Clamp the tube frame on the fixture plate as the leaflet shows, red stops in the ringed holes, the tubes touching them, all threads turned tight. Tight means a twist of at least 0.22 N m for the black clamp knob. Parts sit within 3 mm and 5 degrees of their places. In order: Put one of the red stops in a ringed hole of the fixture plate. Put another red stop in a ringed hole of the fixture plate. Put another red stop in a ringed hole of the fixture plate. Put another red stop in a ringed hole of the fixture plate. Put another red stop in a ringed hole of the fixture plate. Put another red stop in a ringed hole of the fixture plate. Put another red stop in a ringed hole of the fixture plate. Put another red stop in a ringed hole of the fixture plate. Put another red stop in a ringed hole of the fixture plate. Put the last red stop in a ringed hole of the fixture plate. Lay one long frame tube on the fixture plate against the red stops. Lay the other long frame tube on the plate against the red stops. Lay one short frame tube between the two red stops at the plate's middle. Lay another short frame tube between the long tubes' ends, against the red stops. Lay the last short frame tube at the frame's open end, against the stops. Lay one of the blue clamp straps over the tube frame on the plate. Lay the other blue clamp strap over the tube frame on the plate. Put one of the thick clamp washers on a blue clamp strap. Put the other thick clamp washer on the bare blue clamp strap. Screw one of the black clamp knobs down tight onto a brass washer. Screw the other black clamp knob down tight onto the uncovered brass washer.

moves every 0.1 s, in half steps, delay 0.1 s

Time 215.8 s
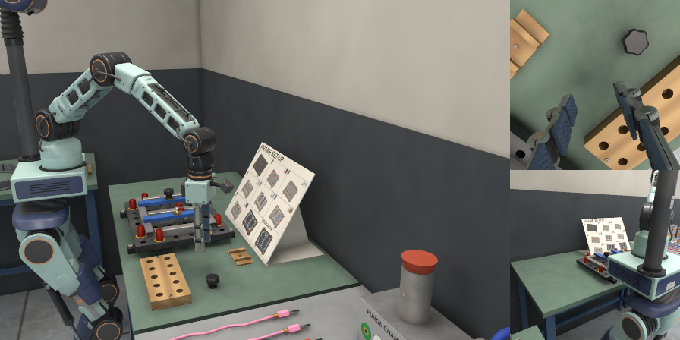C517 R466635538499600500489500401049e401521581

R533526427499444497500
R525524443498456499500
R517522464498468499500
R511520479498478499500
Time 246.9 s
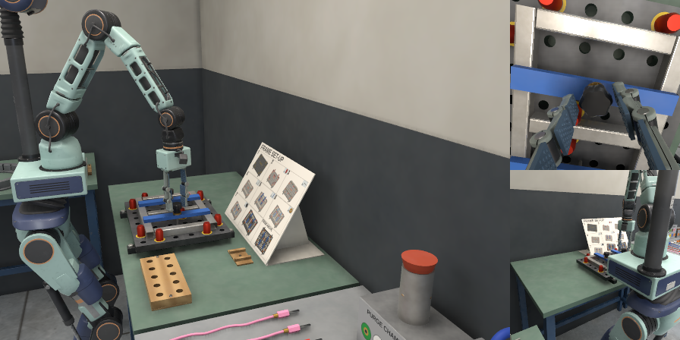C517 R437630602500600499438499421046e385491618

R500500500500388500500
R498500499500388500500
R498500499500388500500e493502462
R500500500500388500500
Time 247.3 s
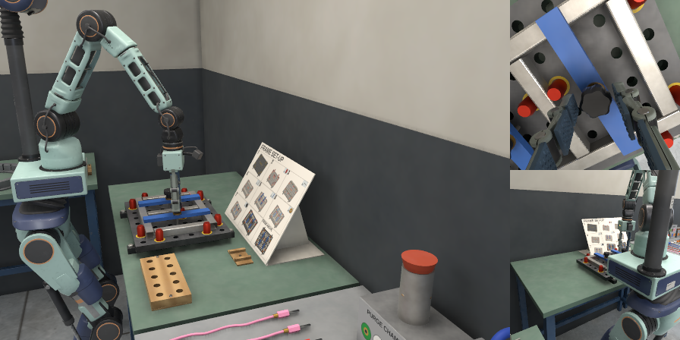C517 R436630602500600500519500402046e383491611

R500500500500388500500
R500500500500388500500
R500500500500388500500
R500500500500390500500
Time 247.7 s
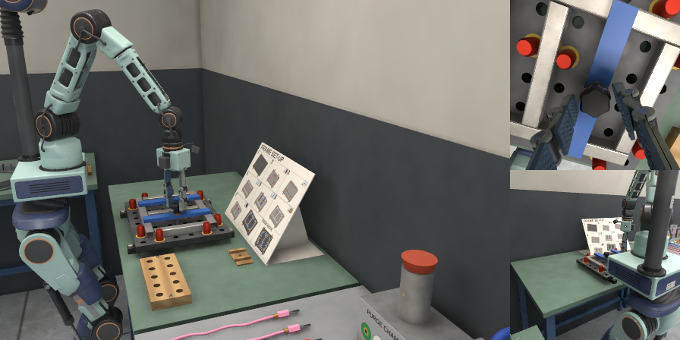C517 R436630602500600500587500451046e381492603

R500502500500388500500
R500502500500388500500
R500500500500388500500
R500500500500414500500
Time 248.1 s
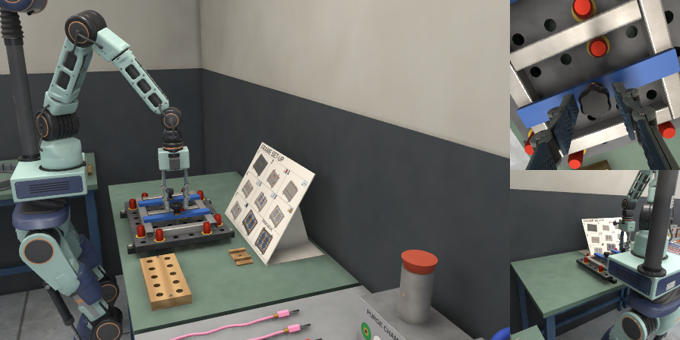C517 R437630602500600500594500533046e380493596

R500500500500460500500
R500500500500490500500
hold
hold
